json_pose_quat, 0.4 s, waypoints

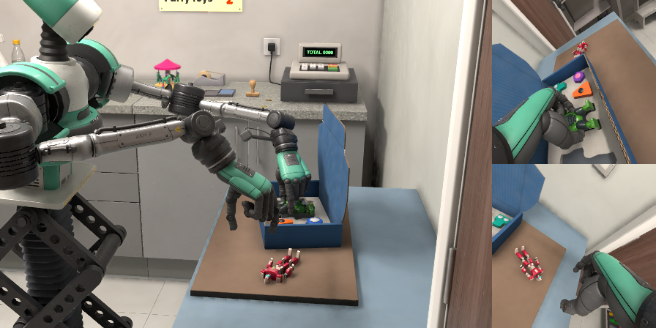R 520 -337 168, 0 1 -100, 99 -13 0, 40, tips 15 9 125, 15 84 126, 6 44 74, -10 40 66, -21 39 60. L 593 35 56, 0 1 -100, -32 95 1, 22, tips 15 -21 124, 14 -70 125, 6 -45 62, -10 -43 56, -22 -42 51. Camera 561 -1397 654, -5 95 -32, 100 5 0
{"right": {"position": [0.520, -0.337, 0.168], "rotation": [0.003, -0.750, -0.661, -0.001], "gripper": 0.040, "thumb": [0.015, 0.009, 0.125], "index": [0.015, 0.084, 0.126], "middle": [0.006, 0.044, 0.074], "ring": [-0.010, 0.040, 0.066], "little": [-0.021, 0.039, 0.060]}, "left": {"position": [0.593, 0.035, 0.056], "rotation": [0.001, -0.161, 0.987, 0.007], "gripper": 0.022, "thumb": [0.015, -0.021, 0.124], "index": [0.014, -0.070, 0.125], "middle": [0.006, -0.045, 0.062], "ring": [-0.010, -0.043, 0.056], "little": [-0.022, -0.042, 0.051]}}

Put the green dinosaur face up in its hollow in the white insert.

{"right": {"thumb": [0.015, 0.010, 0.125]}, "left": {"position": [0.593, 0.034, 0.053], "rotation": [0.005, -0.161, 0.987, 0.008], "gripper": 0.007, "thumb": [0.016, -0.033, 0.122], "index": [0.016, -0.058, 0.122], "middle": [0.006, -0.044, 0.063], "little": [-0.021, -0.042, 0.051]}}
